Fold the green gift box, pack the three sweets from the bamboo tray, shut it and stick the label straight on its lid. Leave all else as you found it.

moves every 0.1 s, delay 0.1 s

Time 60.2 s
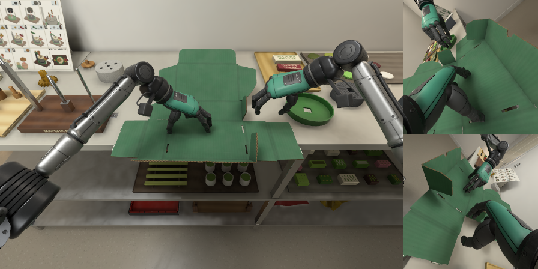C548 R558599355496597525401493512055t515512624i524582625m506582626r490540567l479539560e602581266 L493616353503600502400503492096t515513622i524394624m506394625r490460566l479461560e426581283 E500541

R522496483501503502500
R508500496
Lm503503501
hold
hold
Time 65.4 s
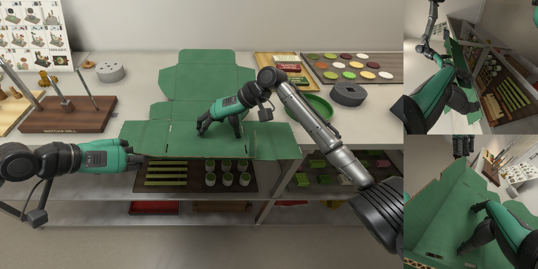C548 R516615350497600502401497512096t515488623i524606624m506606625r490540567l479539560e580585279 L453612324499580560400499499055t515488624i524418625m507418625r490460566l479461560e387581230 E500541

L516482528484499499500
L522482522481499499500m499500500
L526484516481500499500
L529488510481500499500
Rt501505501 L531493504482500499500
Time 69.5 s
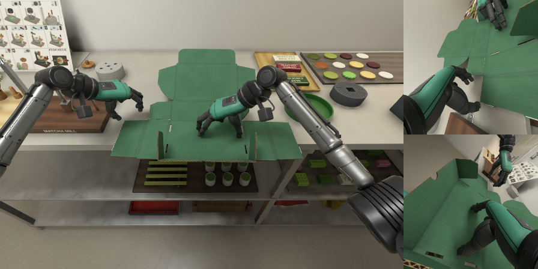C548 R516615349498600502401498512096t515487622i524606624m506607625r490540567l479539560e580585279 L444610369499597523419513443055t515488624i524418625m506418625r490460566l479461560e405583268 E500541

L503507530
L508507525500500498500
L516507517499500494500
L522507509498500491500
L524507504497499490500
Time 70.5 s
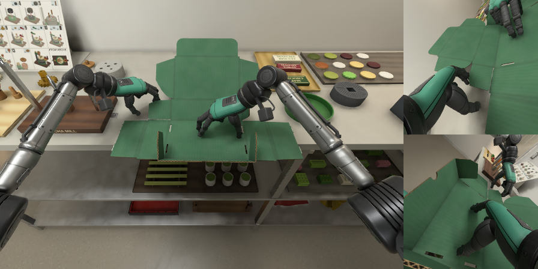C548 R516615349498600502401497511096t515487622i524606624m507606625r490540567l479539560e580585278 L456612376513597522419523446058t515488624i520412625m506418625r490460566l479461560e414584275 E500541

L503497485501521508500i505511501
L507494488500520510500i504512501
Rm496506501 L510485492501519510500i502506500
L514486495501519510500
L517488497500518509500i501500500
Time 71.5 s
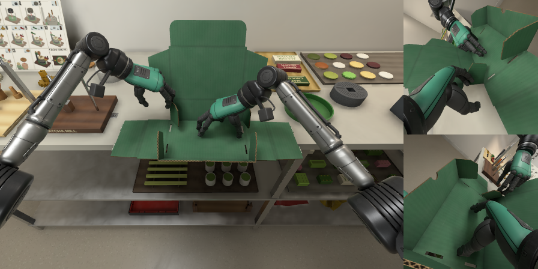C548 R517615350497600502401497511096t515487622i524606624m506606626r490540567l479539560e580585279 L470601368500596528400501498051t515488624i525421625m505422625r490460566l479461560e419576284 E500541

L523527519
L515524515
L506515508
L494498500
Rm497506500 L480480490
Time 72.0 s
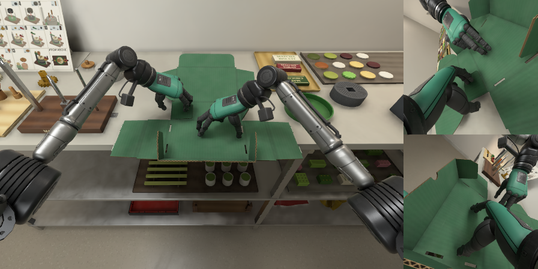C548 R516615349497600502401497511096t515487622i524606624m506607626r490540567l479539560e580585278 L480610374500595531400501499055t515488624i524418625m506418625r490460566l479461560e426577286 E500541

L466475486497499499500
L456484488492498498500
Rm497505500 L463487492495498498500m500501500
L482480495505499500500
L503475496512500501500
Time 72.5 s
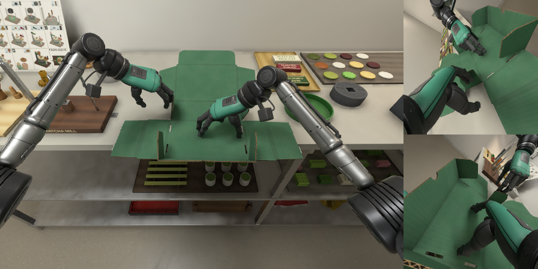C548 R517615349498600502401497512096t515487622i524606624m506607625r490540567l479539560e580585279 L465601367502597526400503497056t515488624i524418625m506417626r490460566l479461560e416576282 E500541

L517479498512500501500
L526488500507500501500
L532497502
L527501504
L513502504
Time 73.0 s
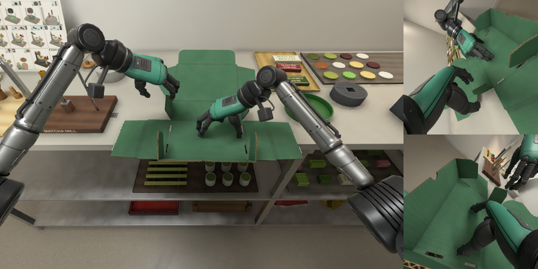C548 R516615349498600502401498512096t515487622i524606624m506607625r490540567l479539560e580585279 L476591365500591541400502497055t515488624i524418625m506417626r490460566l479461560e417578281 E500541

L502503503
L499503503
Rm497505501
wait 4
L499504504
Rm497505502
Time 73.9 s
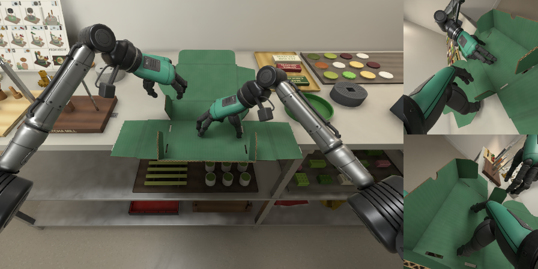C548 R516615349498600502401498512096t515487622i524606624m506607625r490540567l479539560e580585279 L478591365500591541400502497055t515488624i524418625m506417626r490460566l479461560e417578281 E500541

hold
hold
hold
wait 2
L499505503t500497500i500503500m500503500
Rm497505500 L499507502t500492500i500508500m500509500
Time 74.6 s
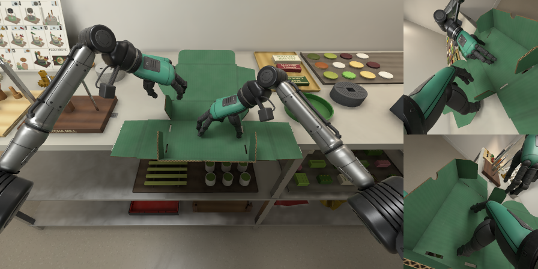C548 R516615349497600502401497512096t515487622i524606624m506606626r490540567l479539560e580585278 L478591365500591541400502497055t515488624i524418625m506417626r490460566l479461560e417578281 E500541

L499509502t500488500i500512500m500513500
L499509503t500499500i500501500m500502499
L499513506t500492498i500504499m500504498r500500499l500500499
L499516509t500499500i500503500m500503500r500499500
L500519510t500497500r500499500
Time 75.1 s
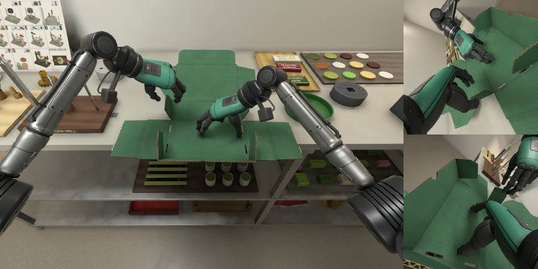C548 R516615349498600502401497512096t515487622i524606624m506607625r490540567l479539560e580585279 L478596366500591541400502497036t515478624i524427625m506427624r490460566l478461559e417580280 E500541

L500518511t500498501i500503501m500503501r500500501l501500500
Rt502505501 L499519511t501493499i500503499m500503499r500500499
L499518510t501482496i499509498m500509497r500500497l500500498
L500512507t500499500i500502500m500501500r500501500l500500501
Rt503505501 Lt499505501i500498501m500498501r500500501l500500501
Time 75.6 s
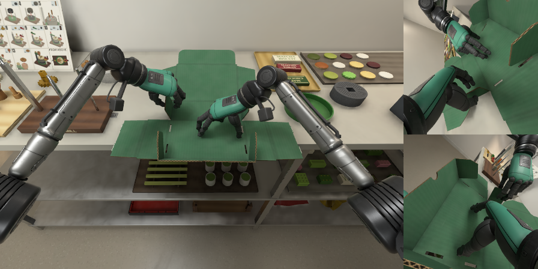C548 R516615349498600502401497512096t515487622i524606624m506607625r490540567l479539560e580585279 L478603369500591541400502497021t516470623i523434625m506434624r490459565l479461559e419581280 E500541

hold
hold
Lm500499500
Lt500499500i500501500m500501500
Lt500495500i500505500m500505500
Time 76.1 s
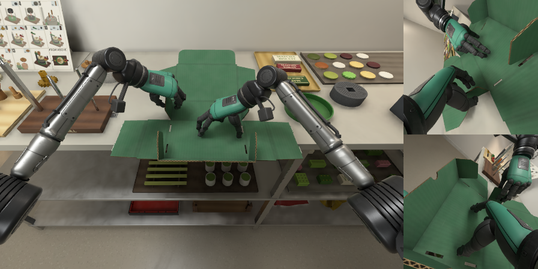C548 R516615349498600502401498511096t515488622i524606624m506607625r490540567l479539560e580585279 L478604369500591541400502497027t515474624i523432626m506432625r490460566l479461560e419581280 E500541

Lt500496500
Lt500496500i500506500m500505500
Lt500497500i500506500m500505500
Rm496504501 Lt500497500i500506500m500505500
Rt503505501 Lt500497500i500506500m500505500
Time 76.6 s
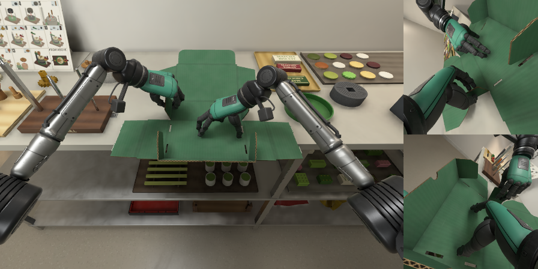C548 R516615349498600502401498511096t515488622i524606624m506607625r490540567l479539560e580585279 L478604369500591541400502497014t515469624i524440626m506440625r490460566l479461560e419581280 E500541

Lt500497500i500506500m500505500
Lt500496500i500506500m500505500
Lt500496500i500505499m500505500
Lt500496500m500505500
Lt500498500
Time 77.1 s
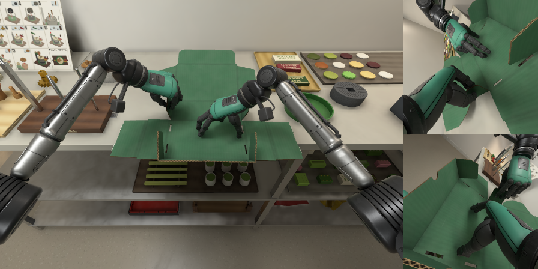C548 R516615349498600502401498511096t515488622i524606624m506607625r490540567l479539560e580585279 L478604369500591541400502497002t515464624i524449626m506447626r490460566l479461560e419581280 E500541

Rm496503500 Lt501492498i499505499m499503498r500500499l500500499
Lt502480492i497510496m499508494r500500497l500500497
Rm497503501 Lt504470486i496515493m499513491l501500497
L500503499500499499500r500500497
L501502492501496498500i497516493m500514493r500500497l501499498
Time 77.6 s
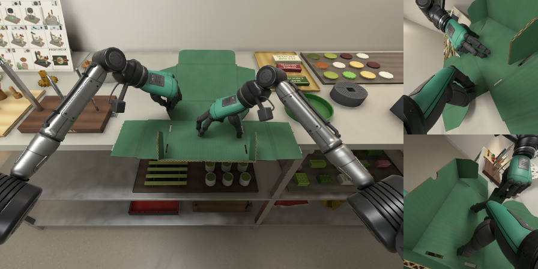C548 R516615349498600502401498511096t515487622i524606624m506607624r490540567l479539560e580585279 L478604369500591541400502497000t514462624i521450625m503449624r490460563l479461557e420581280 E500541

L501502488502495497500l500500498
L501504486502494497500r500500497l500500498
L502507486501494497500r500500497l500500498
L502509486500494497500
Rm496503502 L502511487500495497500t506471486r500499497l500499498
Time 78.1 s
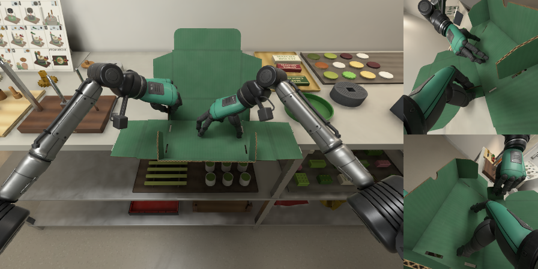C548 R516615349498600502401498511096t515487622i524606624m506607625r490540567l479539560e580585279 L479605362501589545401507488000t512462624i520451625m505449625r491460559l479460554e415586273 E500541

L502513488501495497500
L502515489501494498500
L502517490500494497500m500514492r499499499l500499499
L501517494499496498500
L500516499
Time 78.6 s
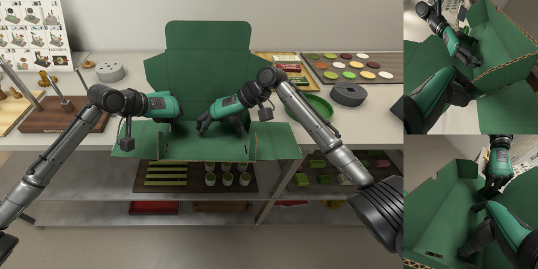C548 R516615350498600502401497511096t515487622i524606624m506607625r490540567l479539560e580585279 L480610355501588548403513478000t511461623i520450625m506449625r490458556l478459552e412592263 E500541

L500516502t508472487r500498499
L499517503
L499517504498500500500
Rm498503501
L498516504
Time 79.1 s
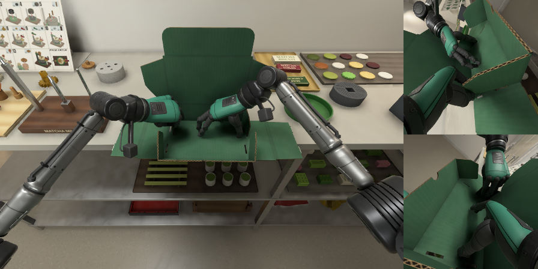C548 R516615350498600502401497511096t514487622i524606624m505607625r490540567l479539560e580585279 L481611355501587549403514478000t511461623i520450625m506449624r490457556l478459551e412593262 E500541

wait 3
Rm498502501
Rm499502501
Rt504506502i500498501m499497502
R500509501t504508503i500495502
R502490500i500496501m499496502
R503470501m500495502
R504455502t499501501m501496500
R504454505t498498500m501498499
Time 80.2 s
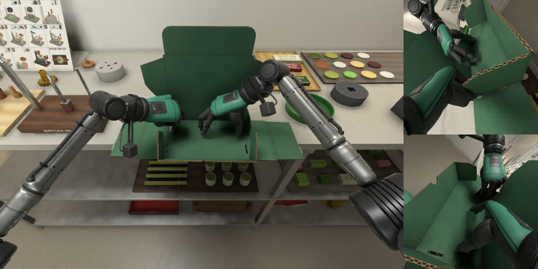C549 R517607348500600500401500512090t518495625i524598627m505603627r490540567l479539560e581582280 L481611354502587549403514478000t511461623i520450625m506449624r490457556l478459551e412593261 E500541

R503457513t497497500
R501463525m501501499
R501470536
R500481531
R500493517
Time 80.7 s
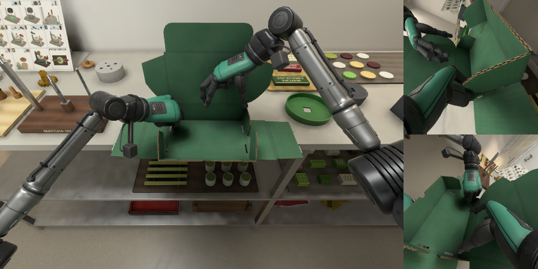C549 R519586358500600500401500512093t515492624i524598627m506602626r490540567l479539560e575569291 L481611354502587549403514478000t511461623i520450626m506449624r490457556l478459551e412593261 E500541

R507501498l500500499
R520502485
R528502477
R530502475
R535505477503502503500
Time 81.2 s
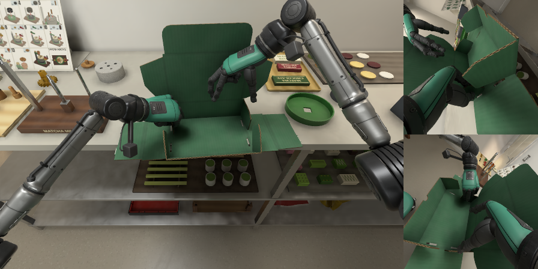C549 R526585354500600500401500512093t515492624i524598627m506602626r490540567l479539559e582572287 L481611355502587549403514478000t511461623i520450626m506449624r490457556l478459551e412593261 E500541

R544508482509505508500
R551510485512507511500
R553511486513508512500
R552511486513508511500
R552512486513508511500
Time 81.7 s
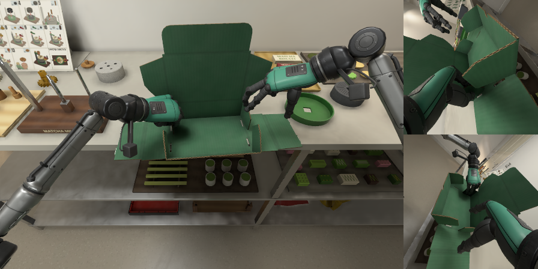C549 R551589343485597520404481521093t515492624i524598627m506602626r490540567l479539559e605584258 L481611355502587549403514478000t511461623i520450626m506449624r490457556l478459551e412593261 E500541

R551512487514508512500
R551513487514508512500
R545518485510509514500
R536526484506510517500
R526535482501510521500
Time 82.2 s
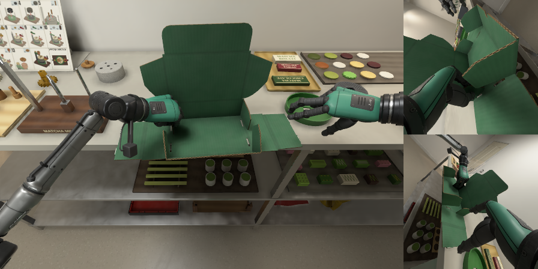C549 R574594337471585544414457527093t515492624i524598627m506602626r490540567l479539559e607591235 L481611355502587549403514478000t511461623i520450626m506449624r490457556l478459551e412593261 E500541

R518541481498510524500
R512544481496510525500
R510544481495510526500
R510544481495510526500
R510544481495510525500
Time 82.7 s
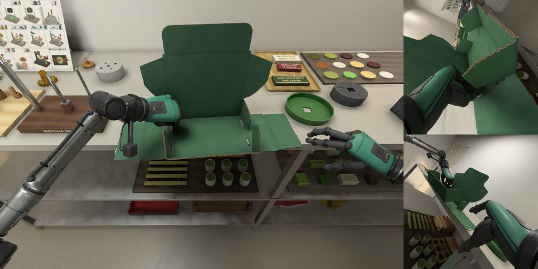C549 R583612326447568551446427541093t515492624i524598627m506602626r490540567l479539559e591603219 L481611355502587549403514478000t511461623i520450626m506449624r490457556l478459551e412593261 E500541

R507533486497508519500
R502516494
hold
hold
hold
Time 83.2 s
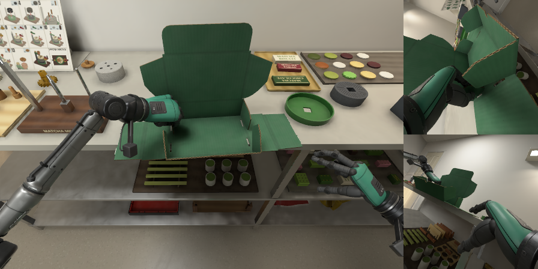C549 R586625319436554555472417549093t515492624i524598627m506602626r490540567l479539559e582606215 L481611355502587549403514478000t511461623i520450626m506449624r490457556l478459551e412593261 E500541

R500500502499500500500
hold
R502506505499498500500
R504514511500496500500
R505520515500495500500
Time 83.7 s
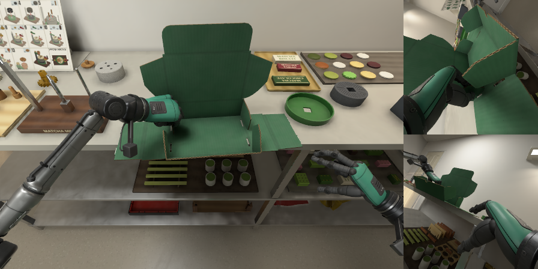C548 R586626320435554553471418549093t515492624i524598627m506602626r490540567l479539559e584606219 L481611355502587549403514478000t511461623i520450626m506449624r490457556l478459551e412593261 E500541

R505522516500494500500
R500519515499495500500
R492515513499496499500
R483509509
R478504507
